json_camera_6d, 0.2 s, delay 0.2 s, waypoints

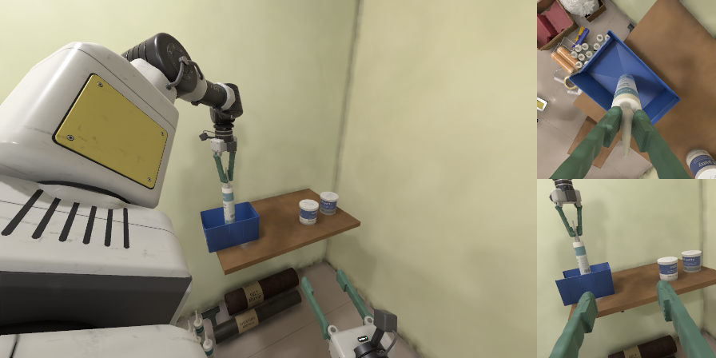R 130 242 493, -22 -37 90, 98 -9 20, 75. L -165 -2 831, -2 92 39, 53 -32 78, 12. Camera 603, 0 -92 -39
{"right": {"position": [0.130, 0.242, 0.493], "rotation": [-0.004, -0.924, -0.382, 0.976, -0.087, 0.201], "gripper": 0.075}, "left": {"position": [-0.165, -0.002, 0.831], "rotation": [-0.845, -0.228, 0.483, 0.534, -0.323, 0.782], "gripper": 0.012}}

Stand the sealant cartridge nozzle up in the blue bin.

{"right": {"position": [0.130, 0.242, 0.494], "rotation": [-0.003, -0.922, -0.386, 0.975, -0.090, 0.205], "gripper": 0.075}, "left": {"position": [-0.164, 0.027, 0.843], "rotation": [-0.842, -0.230, 0.488, 0.539, -0.324, 0.777], "gripper": 0.007}}
